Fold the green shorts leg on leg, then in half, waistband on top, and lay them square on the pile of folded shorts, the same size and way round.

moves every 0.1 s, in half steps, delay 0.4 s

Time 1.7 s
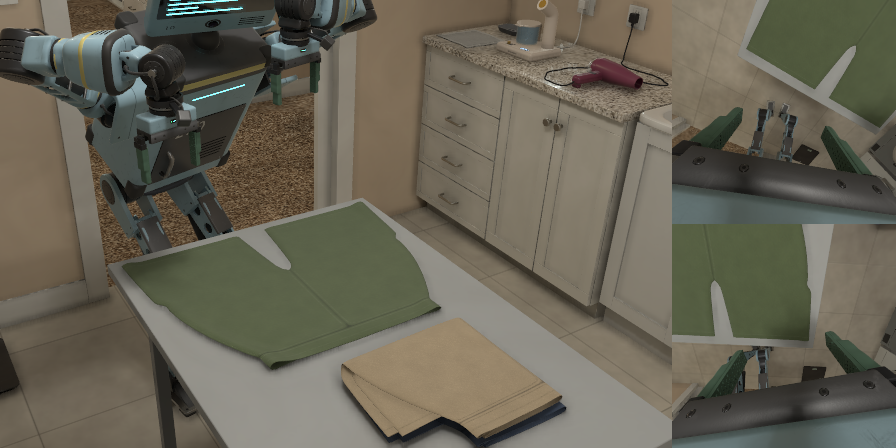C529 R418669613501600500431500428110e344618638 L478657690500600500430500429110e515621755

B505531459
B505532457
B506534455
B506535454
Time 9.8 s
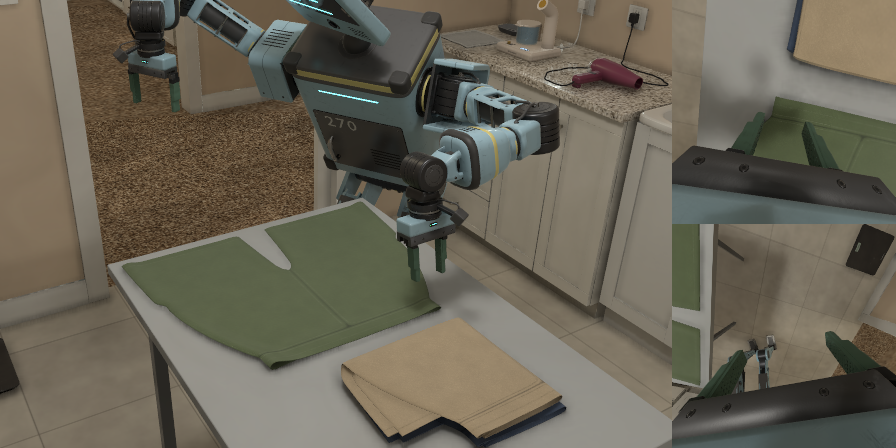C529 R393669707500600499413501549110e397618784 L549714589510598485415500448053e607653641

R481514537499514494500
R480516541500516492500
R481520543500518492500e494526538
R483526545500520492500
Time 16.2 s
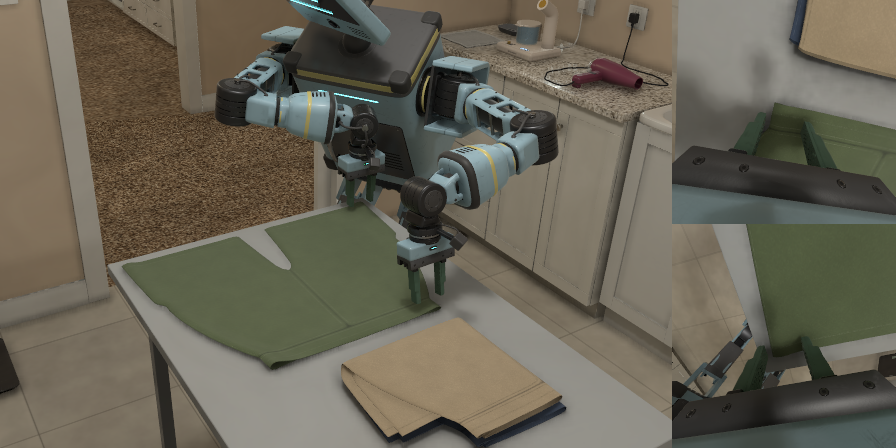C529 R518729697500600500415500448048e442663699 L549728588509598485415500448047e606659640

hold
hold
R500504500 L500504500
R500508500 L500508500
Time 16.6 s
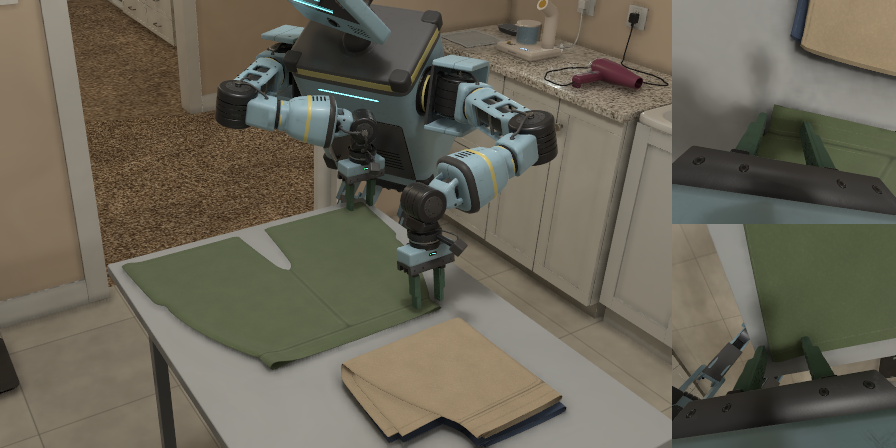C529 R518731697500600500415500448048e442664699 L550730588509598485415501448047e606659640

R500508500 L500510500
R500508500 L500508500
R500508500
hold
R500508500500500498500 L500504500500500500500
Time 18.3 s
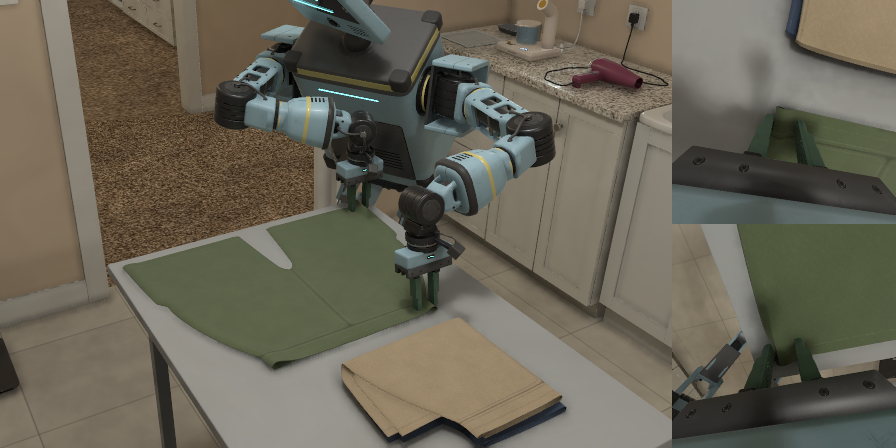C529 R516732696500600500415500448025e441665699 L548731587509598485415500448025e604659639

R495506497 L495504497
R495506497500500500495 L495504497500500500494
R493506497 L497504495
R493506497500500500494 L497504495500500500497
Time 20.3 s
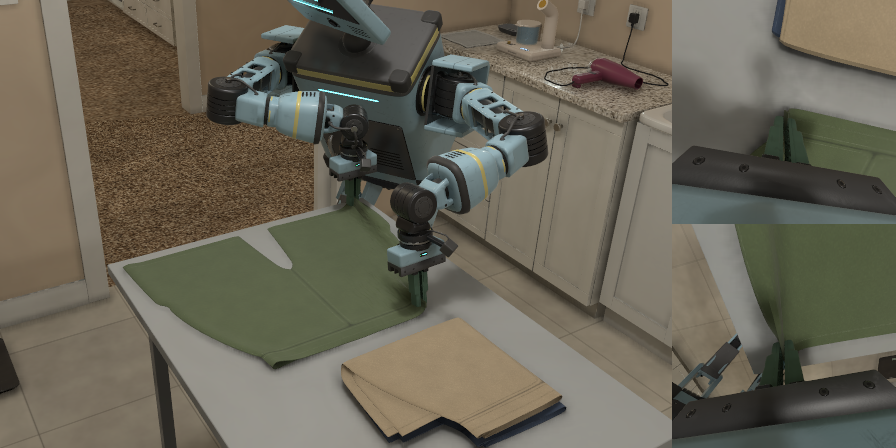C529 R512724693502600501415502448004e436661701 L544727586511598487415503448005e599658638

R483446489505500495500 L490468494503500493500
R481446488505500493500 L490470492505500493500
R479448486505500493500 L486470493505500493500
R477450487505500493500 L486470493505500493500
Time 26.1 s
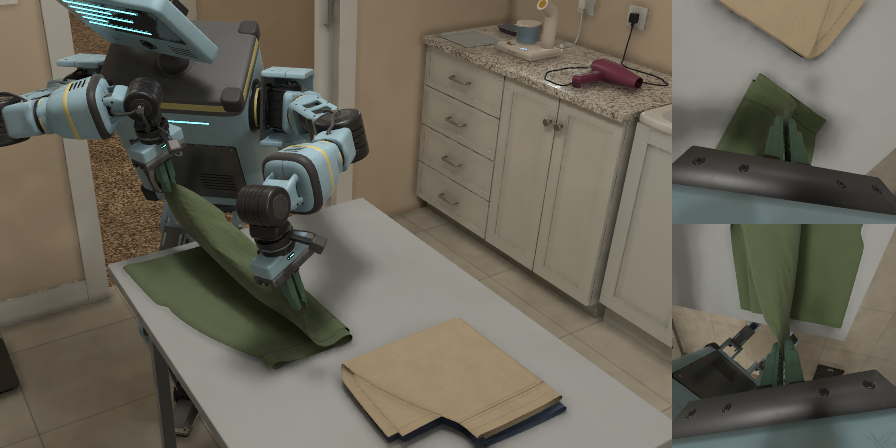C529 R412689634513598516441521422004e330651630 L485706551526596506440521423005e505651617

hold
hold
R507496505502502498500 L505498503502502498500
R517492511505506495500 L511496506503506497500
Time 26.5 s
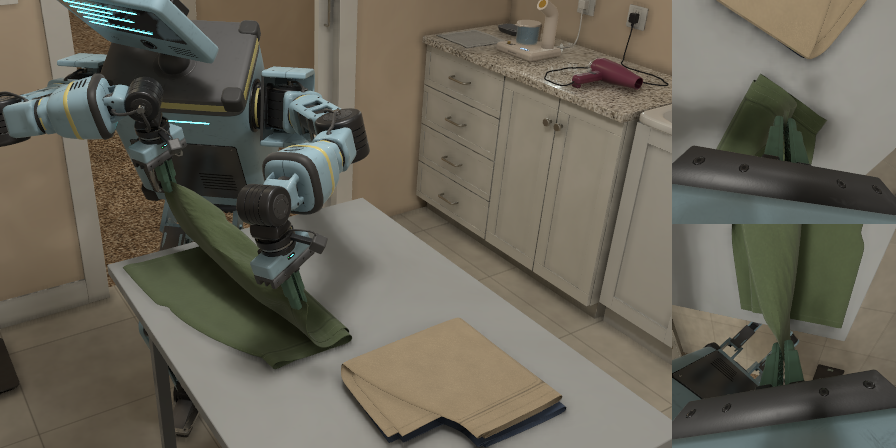C529 R412689634513598516441521422004e330651630 L485706551526596506440521423005e505651617

R524490515507508494500 L516496509503508497500
R528490516507508492500 L517494511503508495500
R530488518508510490500 L519494510503508495500
R533488520508512490500 L521494512505510495500
R535486519508512490500 L523492513507512494500
R537484521510512490500 L523492513507514494500
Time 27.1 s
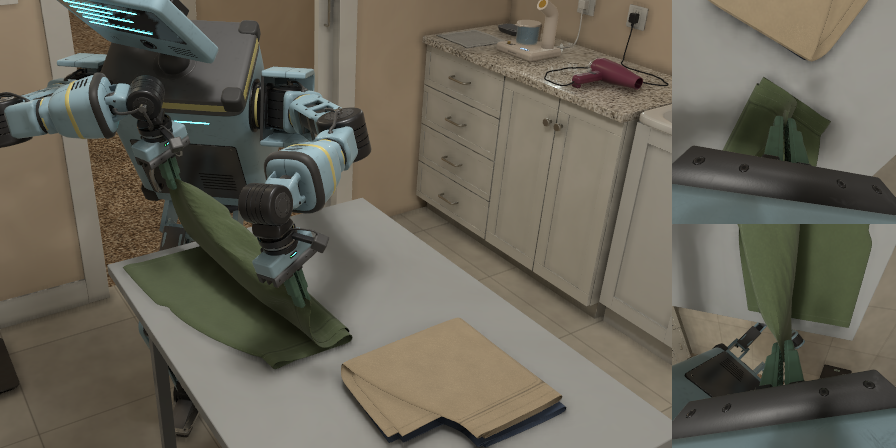C529 R416687636517597519438526426004e333651630 L488706552529596506437524426005e507650618

R538484523512512489500 L523492513505514493500
R538484525510512490500 L525492513505512493500
R538484523510514490500 L525492513507512494500
R537486521510512490500 L523492513507512494500
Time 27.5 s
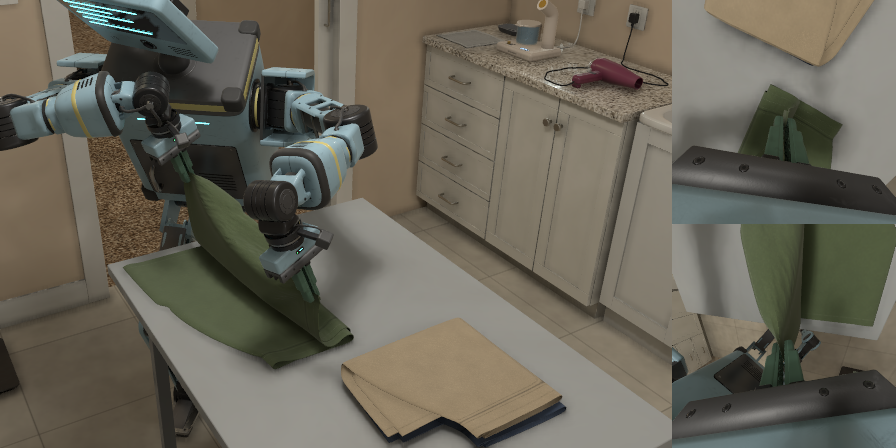C529 R424684640526594523434535433004e336652629 L492704555533594507432529432005e510649620

R537486519510512488500e508500498 L523492513505512493500
R535486519508512490500 L521494512505512495500
R531486520509510492500 L519492510505510495500
R528486516506510490500 L518492508505510495500
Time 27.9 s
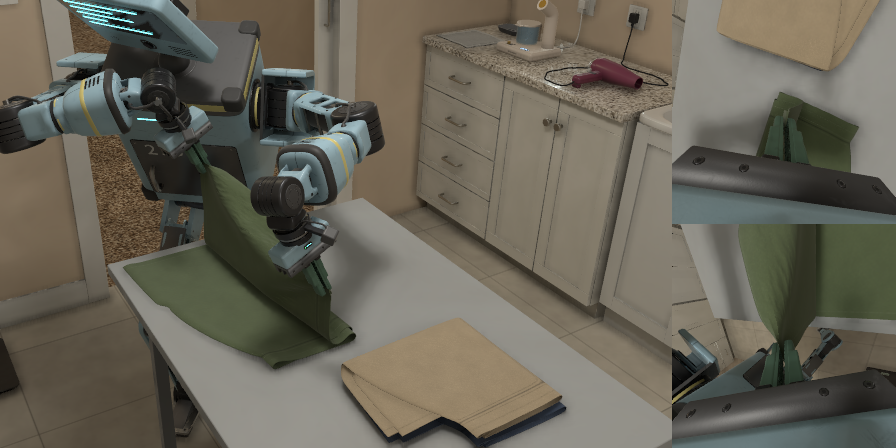C529 R432681645536589528431545443004e339653629 L498703558538592508427535441005e514648622

R523490511507508492500 L516496509505508495500e508490507
R519492510505506495500 L512496508503506497500
R510496506503504495500
R503500503 L502502502500502500500
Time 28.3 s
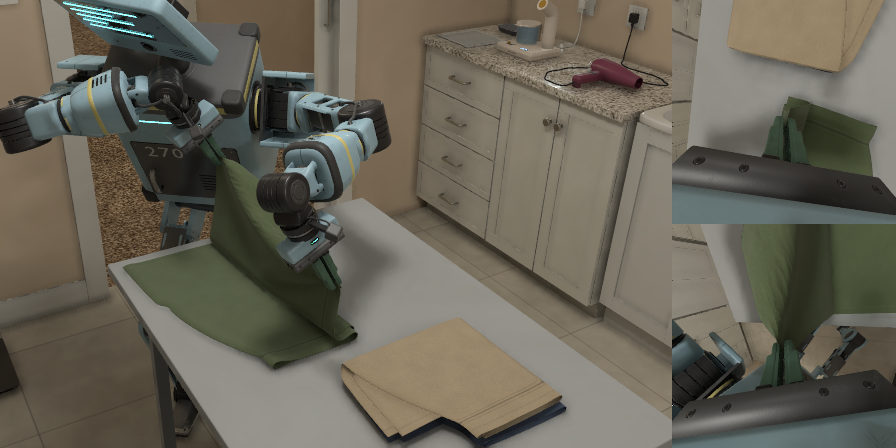C529 R440678649544585530430553452004e342653628 L502701560543590507424540448005e517647624

hold
hold
hold
hold
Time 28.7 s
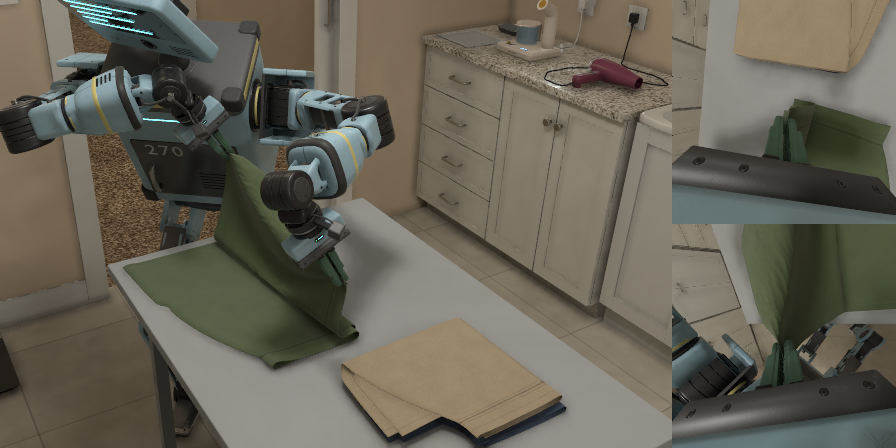C529 R443676651549582530431558457004e342653628 L504701561544589508423542452005e518646625

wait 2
R502496502 L500498500
R507490503 L502498500
R510486506 L502496500
R510484508 L502496502
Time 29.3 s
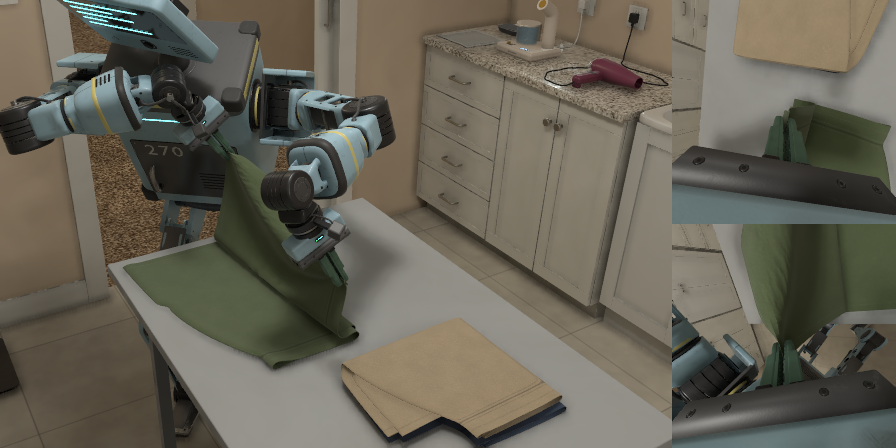C529 R443676651549582530431558457004e342653628 L504700561544589507423542452005e518646625

R510484508 L502496502
R512482508 L502496502
R512482508 L502496502
R511484506 L502496502
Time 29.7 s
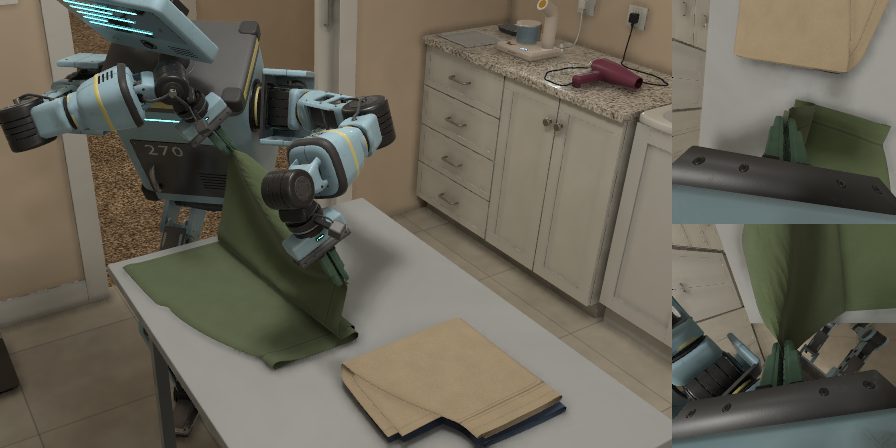C529 R445674652549582530431558457004e344651628 L505700561544589507423542452005e518646625

R509486504 L502498502
R507490505 L502498502
R503494503
hold
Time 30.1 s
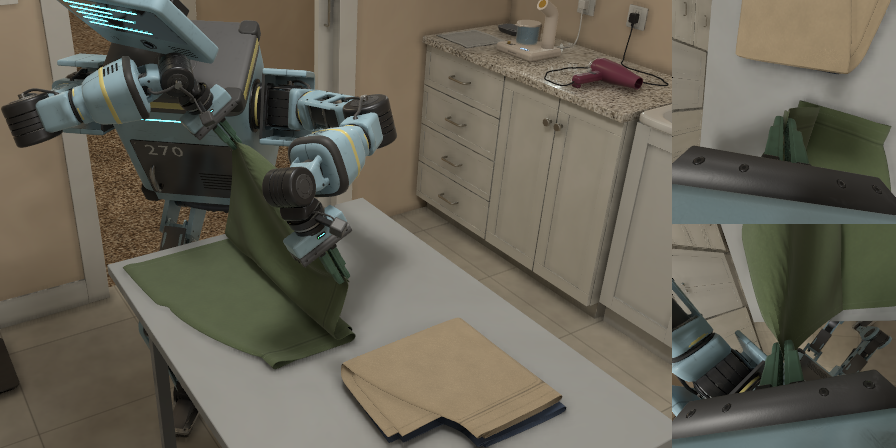C529 R447670654549582530431558457004e348648629 L505699562544589507423542452005e519646625

hold
hold
hold
hold
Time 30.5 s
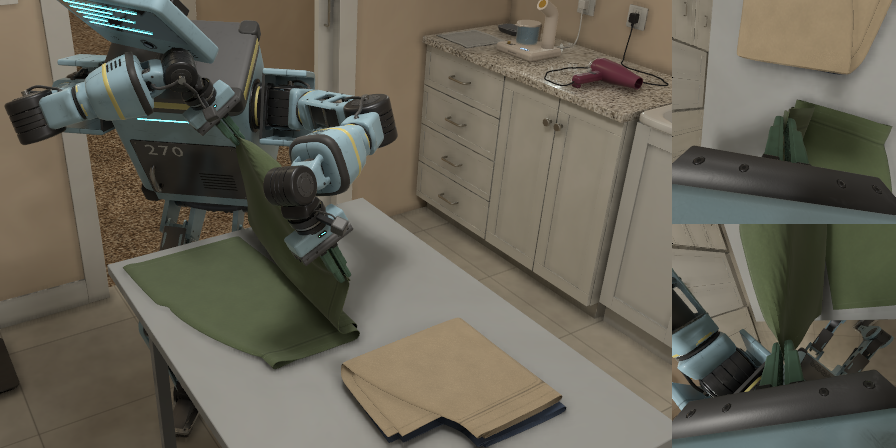C529 R448669654549582530431558457004e349647629 L506699562544589507423542452005e519646625

hold
hold
hold
hold
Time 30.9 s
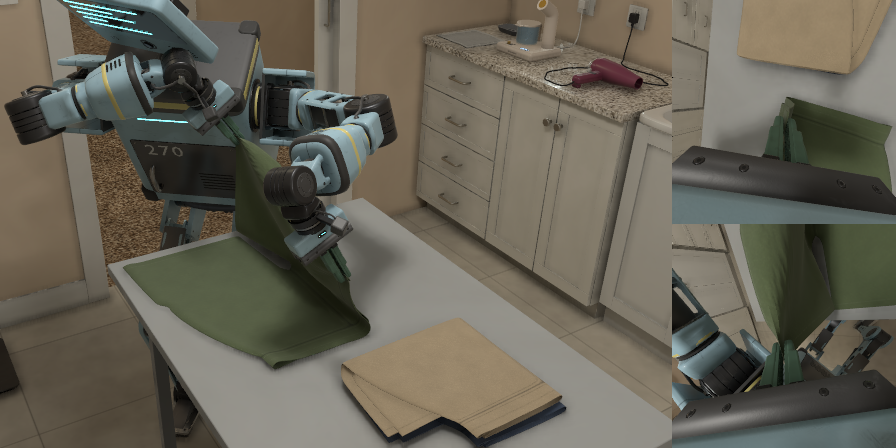C529 R448669654549582530431558457004e349647629 L506699562544589507423542452005e519646625

hold
hold
hold
hold
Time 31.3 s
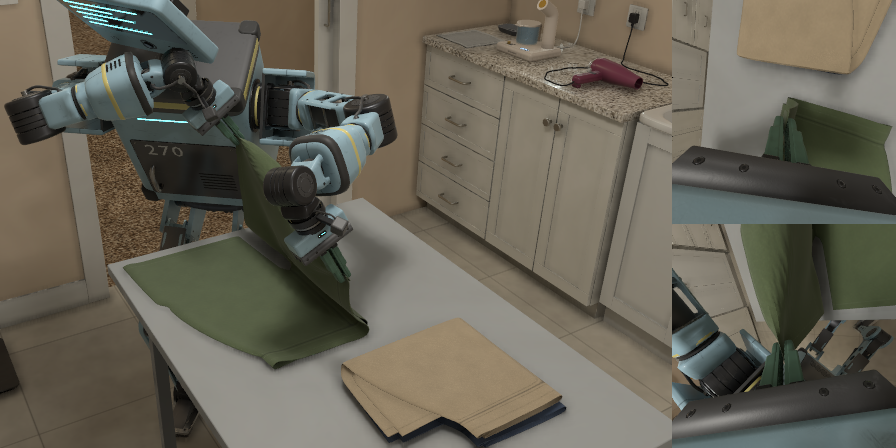C529 R448669654549582530431558457004e349647629 L506699562544589507423542452005e519646625

hold
hold
hold
hold
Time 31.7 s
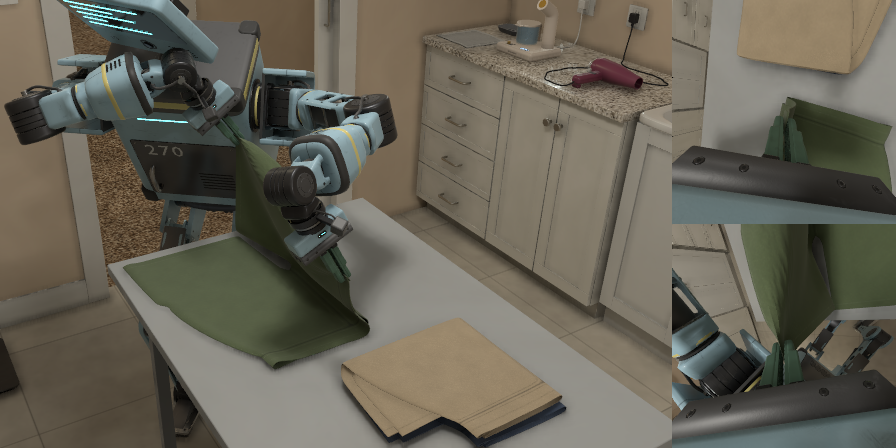C529 R448669654549582530431558457004e349647629 L506699562544589507423542452005e519646625

hold
hold
hold
hold
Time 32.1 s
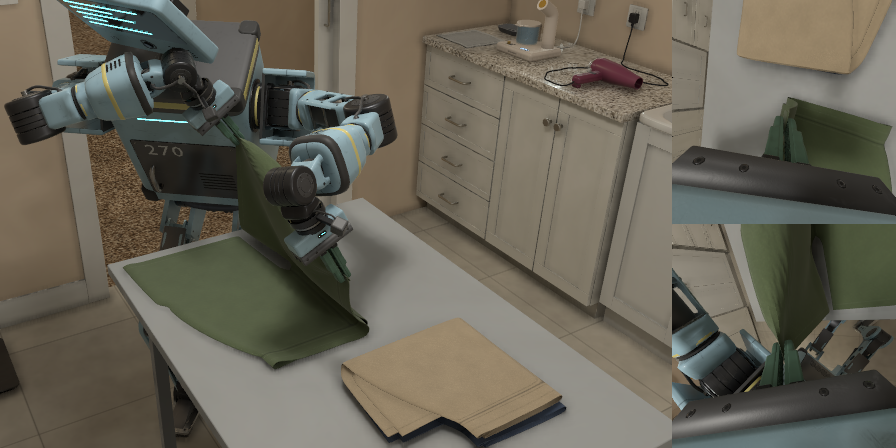C529 R448669654549582530431558457004e349647629 L506699562544589507423542452005e519646625

hold
hold
hold
hold
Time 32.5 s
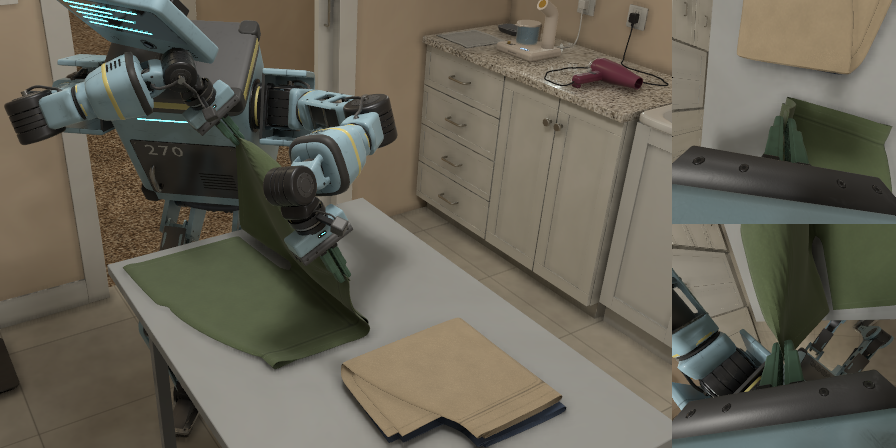C529 R448669654549582530431558457004e349647629 L506699562544589507423542452005e519646625

hold
hold
hold
hold
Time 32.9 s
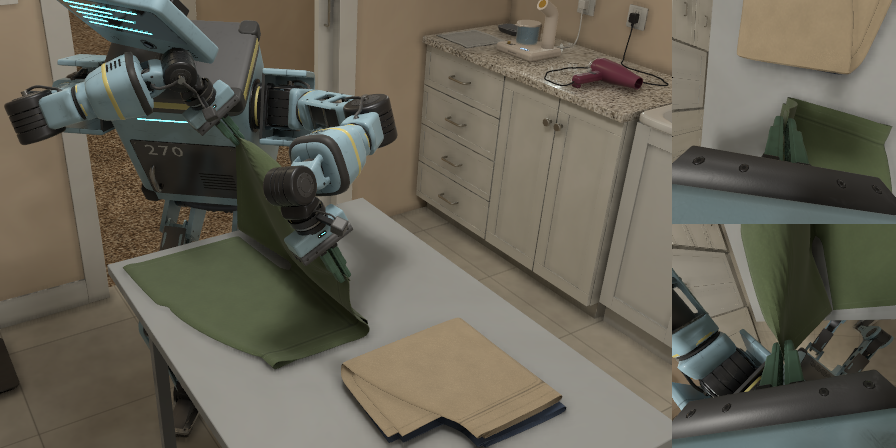C529 R448669654549582530431558457004e349647629 L506699562544589507423542452005e519646625

R491502496 L495502497
R483506489502500498500 L488504492502500498500
R479510486503500497500 L486504491
R474512485503500497500 L486504491
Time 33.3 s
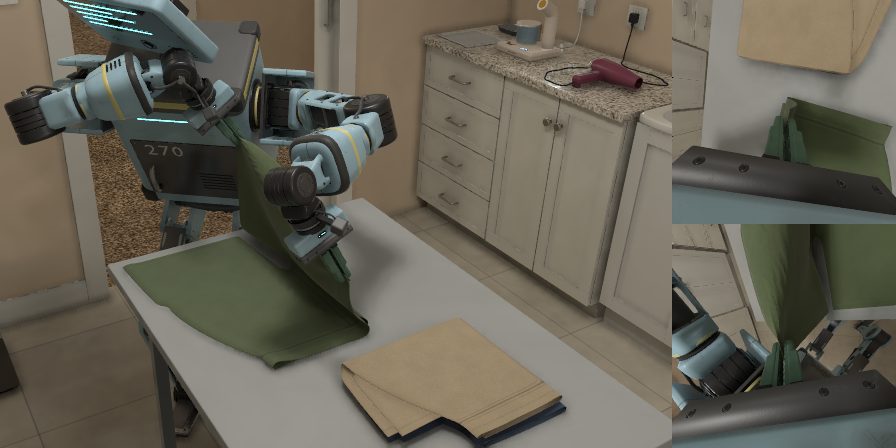C529 R448669654549582530431558457004e349647629 L506699562544589507423542452005e519646625

R474514485502500498500 L486506491500502498500
R474516485501500496500 L486508491499502496500
R472520484503500495500 L486510491501502496500
R471522482503500495500 L486510491501502496500
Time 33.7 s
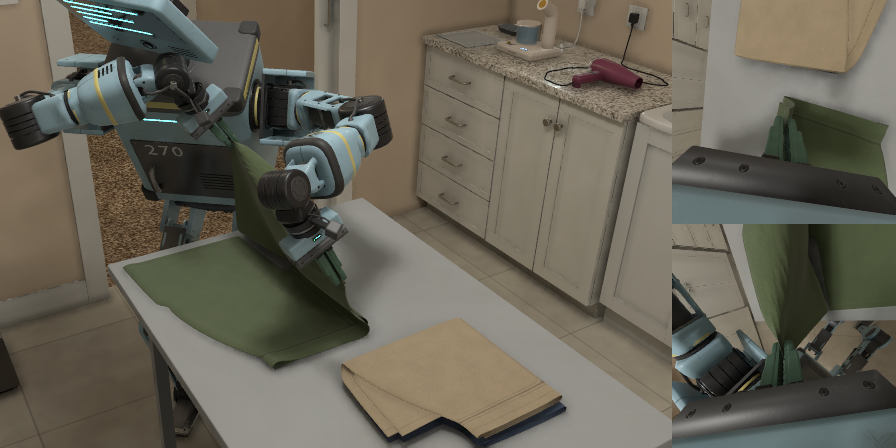C529 R444671651551580532432560458004e343651628 L503700560545589508424543452005e516646623

R471528482503500497500 L486512491499502494500
R472532484503500497500 L486514491499502494500
R470536484503500495500 L486516491501502494500
R470540482503500493500 L484518491501502494500
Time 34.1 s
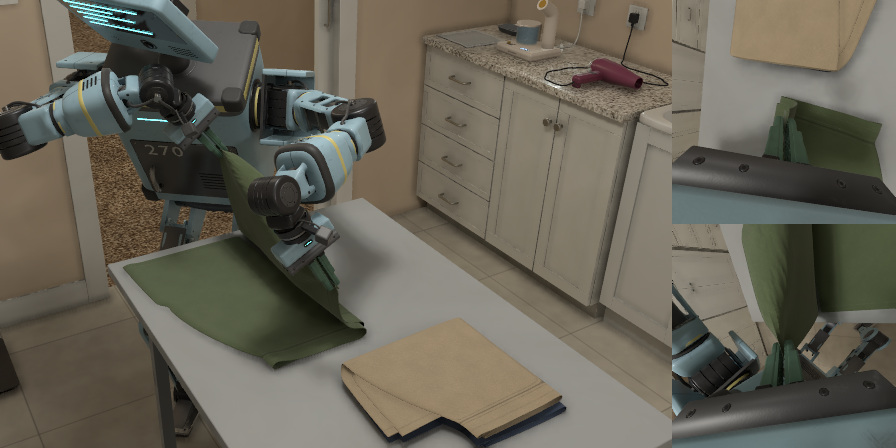C529 R438675648553578533434563459004e336657629 L500702558548587508424546453005e512647621

R469542480503500495500 L484518491499502494500
R469542480505500495500 L486518491499502494500
R470544482505498495500 L486520491499502494500
R468544482503500495500e463538518 L485520489499502494500
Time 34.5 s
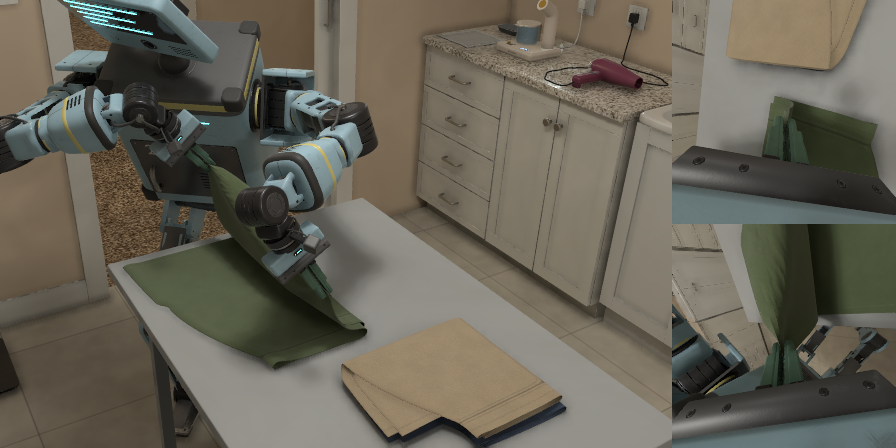C529 R431683644556575534436566460004e328666630 L496705556552585507426549454005e507649618

R467544480503500495500e461530519 L485520489501502494500
R467544479503500495500 L484520491501502494500
R467542479503500495500 L484520491499504494500
R467540480503500495500 L483516489499504494500
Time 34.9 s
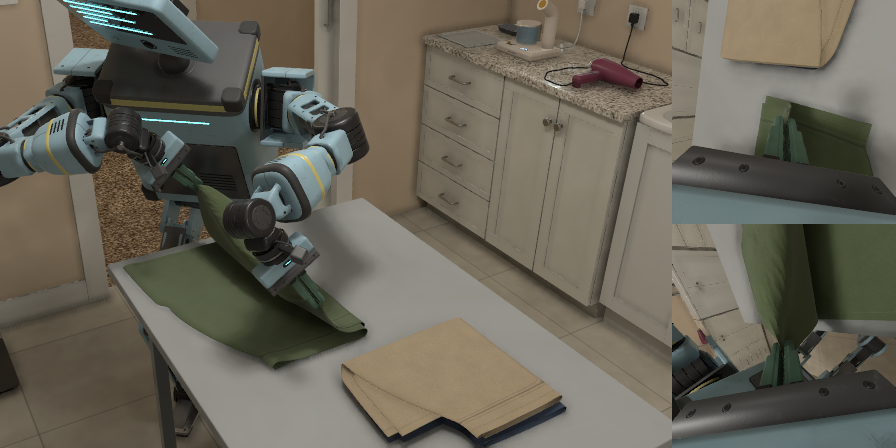C529 R424693640559572537439569462004e320675633 L493710554556583505427552455005e503651616

R468540482503500495500 L486518491501502494500
R467542480503500495500 L486520491501502494500
R469540480 L486518491499502494500
R471538482502500498500 L486518491499502496500
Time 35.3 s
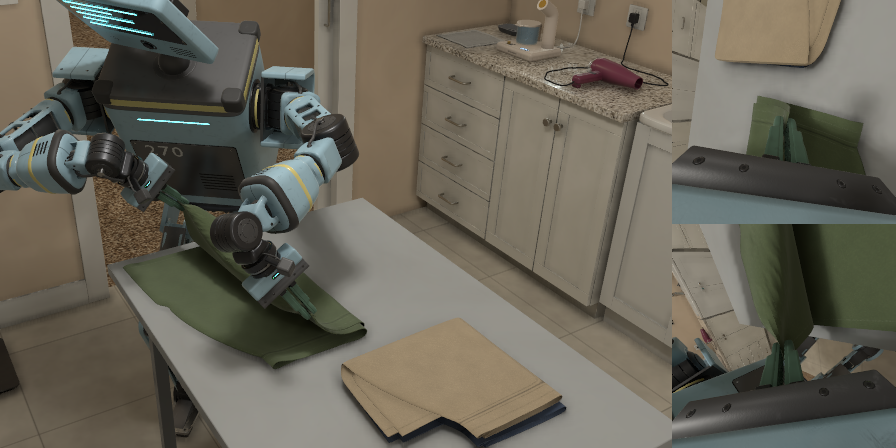C529 R417702635562569538442573464004e313683638 L489714552559580504429555456005e497654614

R474536483503500495500 L488516492499502496500
R474534483503500495500 L488516492501502494500
R474532485502500498500 L488514492501502496500
R477530487502500498500 L488514492499502496500
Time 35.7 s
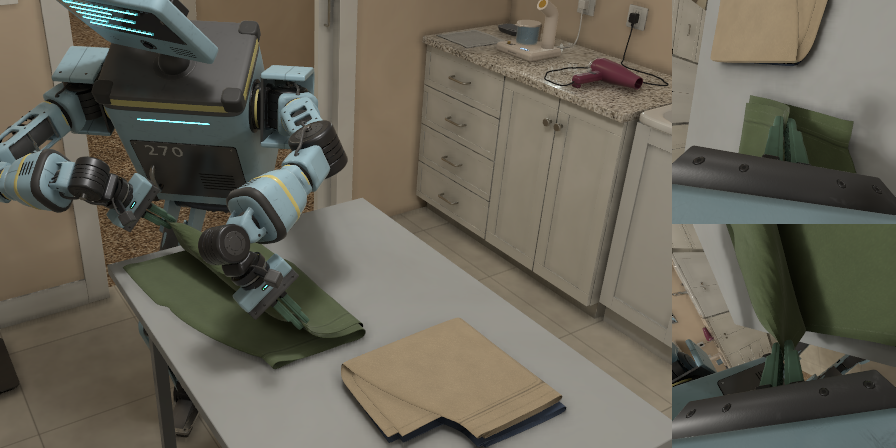C529 R410711631564566539444575465004e308689643 L486718550563578503431558457005e492657612

R479528488502500498500 L492512493499502496500
R481526488502500498500 L492512493499502496500
R483522489502500498500 L492512493499502496500
R486520491502500498500 L493510495
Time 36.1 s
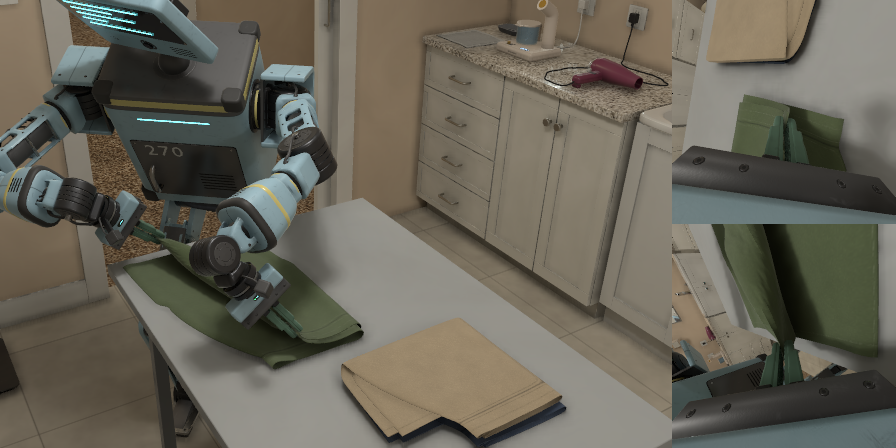C529 R405718627566563541446577466004e305693646 L484721548565576503432560458005e487660611

R491512496 L496506499
hold
L500500500
hold
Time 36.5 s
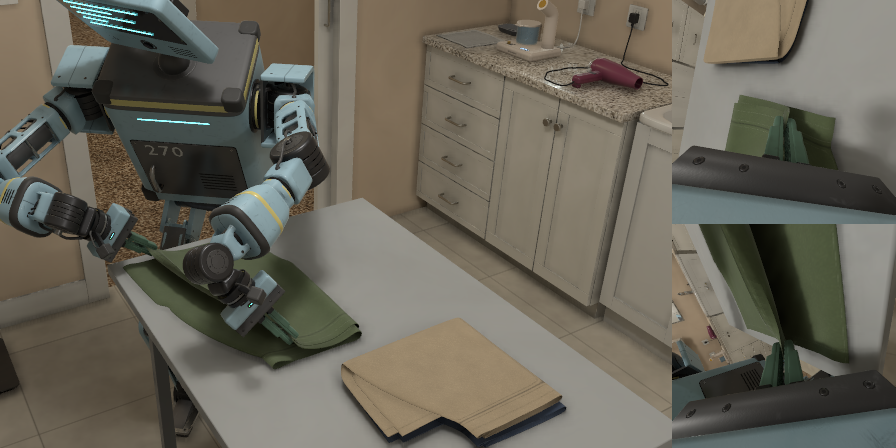C529 R401723625567562541448579467004e303696649 L482724547567574502433561458005e483662610

hold
hold
hold
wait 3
R498504498 L500502498
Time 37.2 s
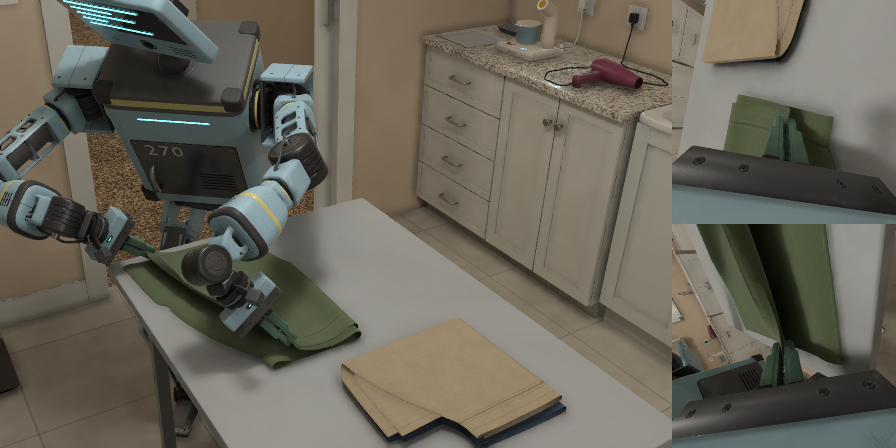C529 R401724625567562541448579467004e303696649 L482724547567574501433561458005e483662610

R493506497502500500500 L499506496502500498500
R491510496 L497508497
R491512496e497498503 L495508495
R491512498 L497510495
R491510496500500498500 L497510497500502498500
R491510498 L497508497
R493508497 L495506497
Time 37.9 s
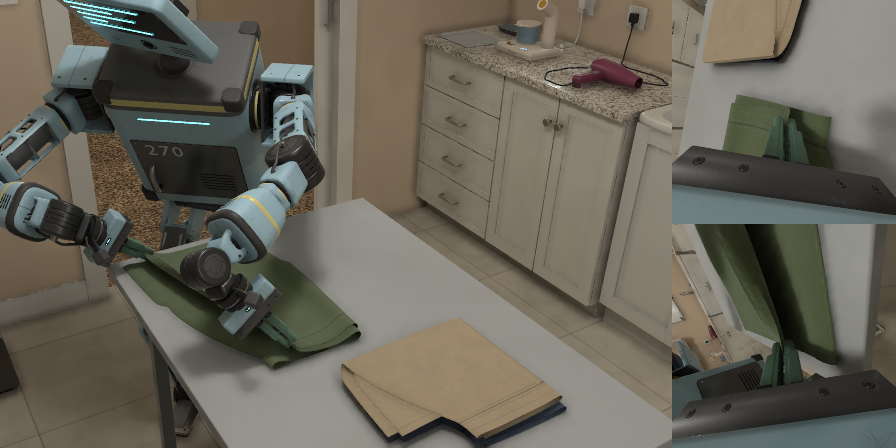C529 R399725624567561542448579468004e303697649 L481725547568574502434562459005e480664610

R496504499502500500500
L502502498502500500500
hold
L500500500
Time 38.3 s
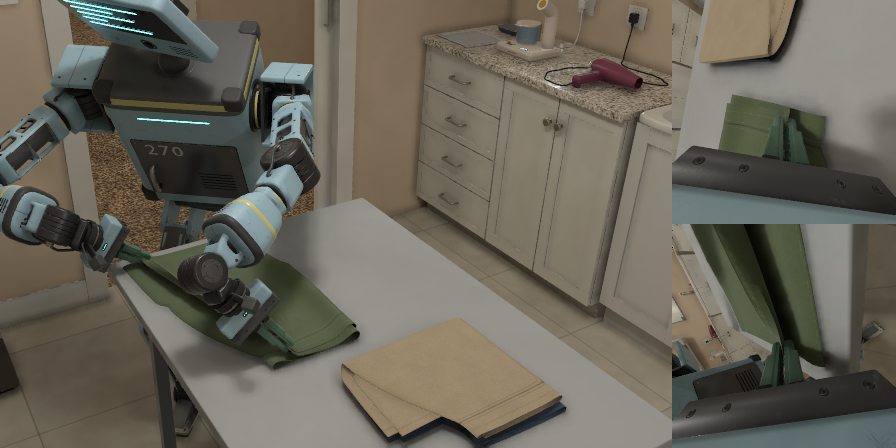C529 R398728623568560542449580468004e302698650 L480727546568573502434563459005e478666610

hold
R500500502500498500504 L502498500500500500510
R503500503 L507500503500500500504
R505498503500500500507 L507498505500500500503
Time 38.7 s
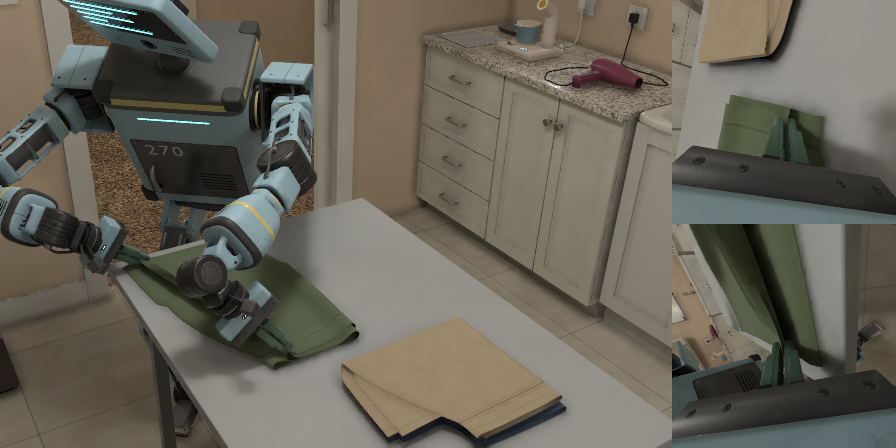C529 R397728623568560542449580469004e302698651 L480728546568573502434563459005e477666610

R507496503 L507498505
R504496501500500500507 L505496503500500500511
R502494502 L502496502
R500496502500500500507 L502496502500500500506
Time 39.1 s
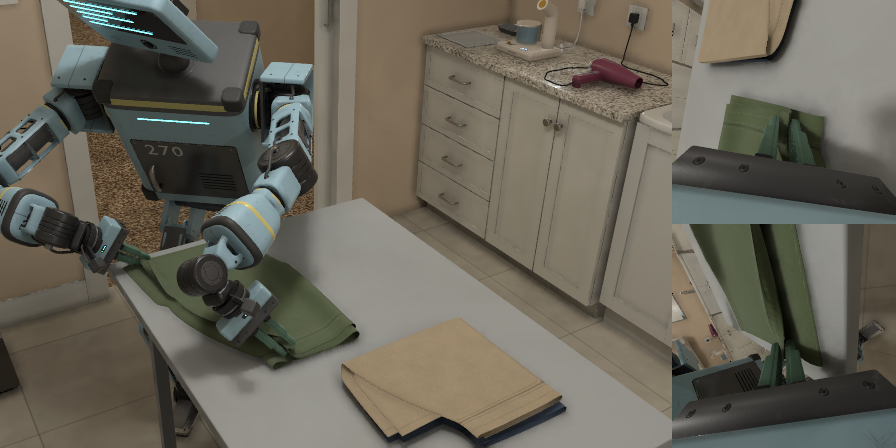C529 R398728624568560542449580468013e302698650 L481728546568573502434563459008e479666610

R500494500 L502494502
R498494498 L498494498
R491492496 L492492493
R484490491500500500504 L485490489500500500504
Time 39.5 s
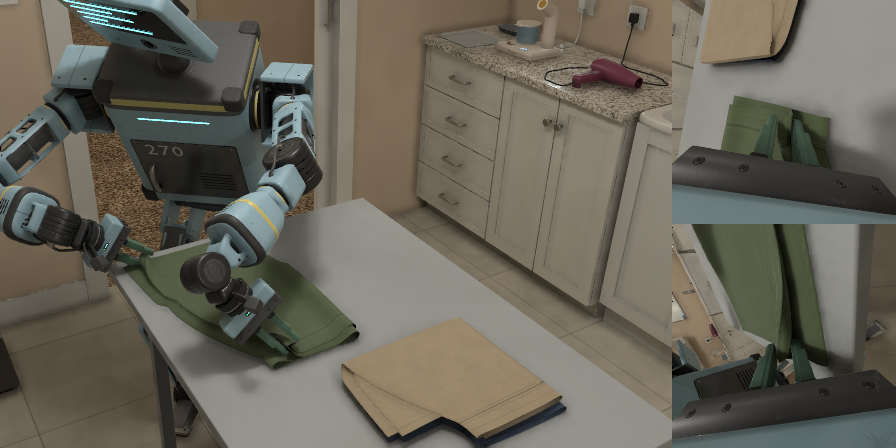C529 R399727624568560543449580468026e303698650 L482727547568573502434563459027e480665610

R477488487 L476488485
R474486485 L472486484
R474484483 L472484486
R478482482500500500505 L475482489500500500505
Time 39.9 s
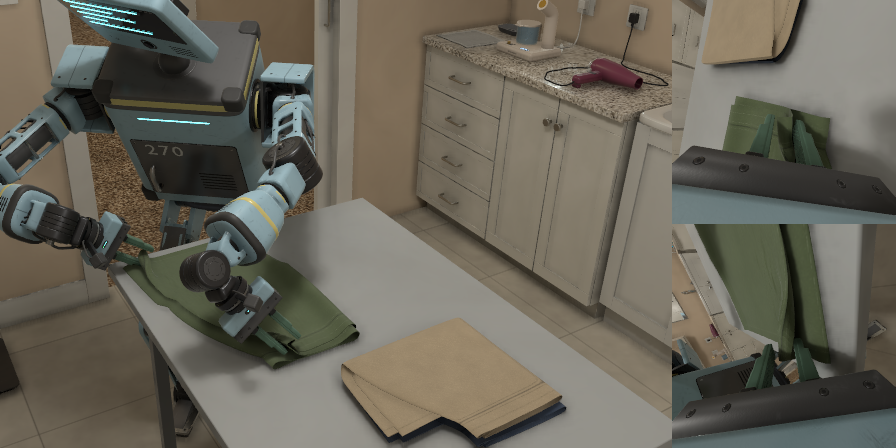C529 R397725624568560542449580468031e302697650 L481725546568573502434563459031e478664610

R484480483 L478480494
R488476484500500500504 L479476498500500500504
R491472486 L480472502
R493466485500500500504 L478468505500500498504
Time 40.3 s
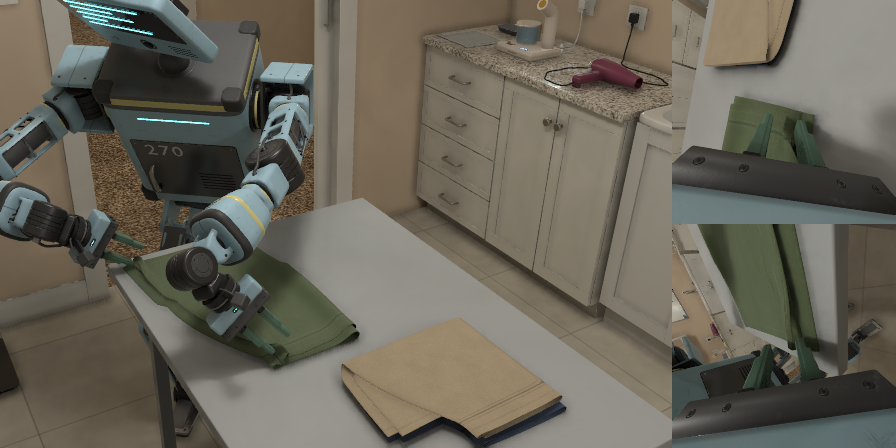C529 R392722620568560542449580468036e300694651 L475722543568573502434563459036e468666610

R493464485e500474490 L479464507
R494468489 L483468508500500500500
R497484495 L491484506
L498496502
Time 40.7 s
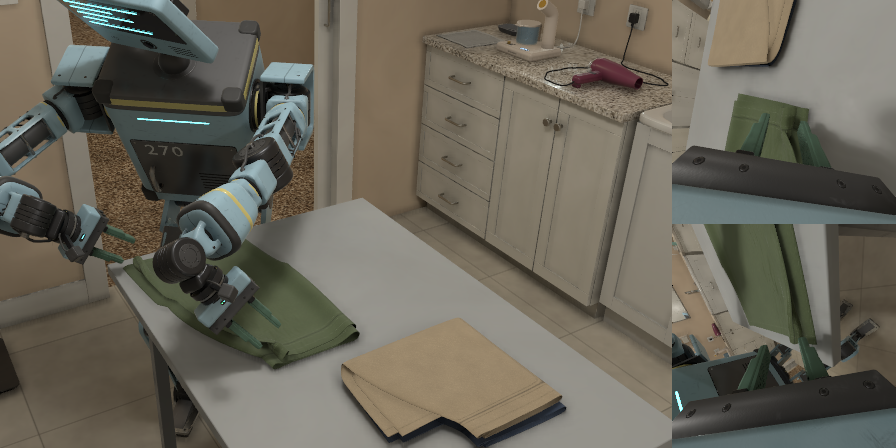C529 R389716617568560542449580468044e300691649 L471716542568573502434563459044e465663610

hold
hold
R505500497496494501500 L502500510497494503500
R511500494492490502500 L504500520495488503500
